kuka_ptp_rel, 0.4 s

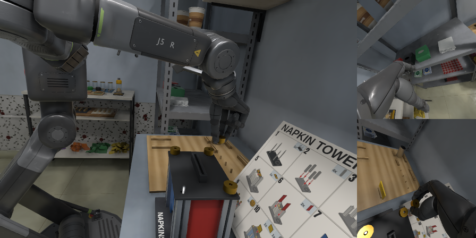R joints 49 106 -55 103 115 -47 -28, 360 -510 218, 1 -1 -100, 93 36 1, 17, tips 15 30 124, 23 60 125, 6 63 125, -10 43 56, -22 42 51. L joints -5 89 48 116 92 -95 25, 338 425 401, 0 0 -100, -100 0 0, 96, tips 15 12 123, 21 -106 124, 4 -106 125, -13 -107 122, -28 -104 102. Torso joints 336. Base. Camera 39 -859 399, 46 83 -30, 88 -46 9

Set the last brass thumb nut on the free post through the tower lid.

R: PTP_REL {A1 6.52, A2 13.51, A3 -8.56, A4 0.02, A5 10.99, A6 -1.92, A7 -9.48}
R: GRIP(1.9)
